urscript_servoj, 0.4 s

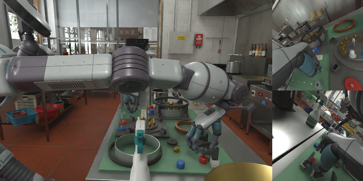R joints 128 10 -127 37 -49 113 12, 859 -189 81, -3 0 -100, -99 -14 3, 52, tips 21 22 153, 30 94 155, 6 94 155. L joints 120 75 -100 136 41 -79 89, 608 320 71, 4 2 -100, -94 -35 -4, 0, tips 22 -43 153, 25 -72 155, 9 -54 83. Torso joints 363. Camera 530 -849 466, 8 97 -22, 100 -9 1
servoj([2.2420, 0.1799, -2.2156, 0.6428, -0.8500, 1.9635, 0.2152]) # right
rq_move(145) # right
set_thumb([0.021, 0.022, 0.153]) # right
set_index([0.030, 0.094, 0.155]) # right
set_middle([0.006, 0.094, 0.155]) # right
servoj([2.1021, 1.3024, -1.7502, 2.3697, 0.7176, -1.3792, 1.5496]) # left
rq_move(255) # left
set_thumb([0.022, -0.043, 0.153]) # left
set_index([0.025, -0.072, 0.155]) # left
set_middle([0.009, -0.054, 0.083]) # left
set_torso([0.363])

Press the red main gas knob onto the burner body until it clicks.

servoj([2.2133, 0.1678, -2.2222, 0.6118, -0.8562, 1.9490, 0.1978]) # right
set_thumb([0.021, 0.021, 0.154]) # right
servoj([2.2001, 1.2115, -1.7098, 2.3571, 0.9041, -1.2366, 1.2426]) # left
set_thumb([0.023, -0.056, 0.149]) # left
set_index([0.026, -0.060, 0.151]) # left
set_middle([0.009, -0.055, 0.079]) # left
set_torso([0.362])
